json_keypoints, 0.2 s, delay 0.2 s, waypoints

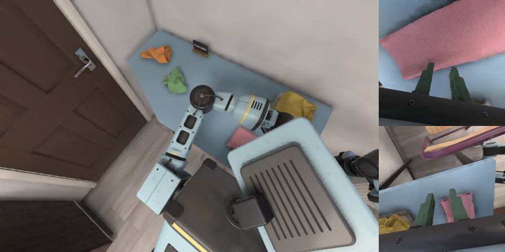R 470 -221 966, -1 14 -99, -100 6 2, 28. L 478 6 898, -1 -4 -100, 59 81 -4, 29. Base. Camera 109 86 1746, 25 30 -92, 58 -81 -10
{"right": {"points": [471.0, -238.1, 1084.7, 493.5, -222.3, 965.5, 445.8, -219.4, 966.4]}, "left": {"points": [479.6, 10.8, 1017.9, 492.8, 26.3, 897.1, 464.0, -13.7, 898.8]}, "base": [0.0, 0.0, 0.000]}

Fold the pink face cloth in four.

{"right": {"points": [448.2, -282.2, 1108.0, 473.4, -264.2, 989.3, 422.8, -259.9, 990.1]}, "left": {"points": [460.8, -36.7, 1018.3, 468.6, -16.2, 897.8, 452.9, -63.0, 898.9]}, "base": [0.2, 0.1, 0.000]}
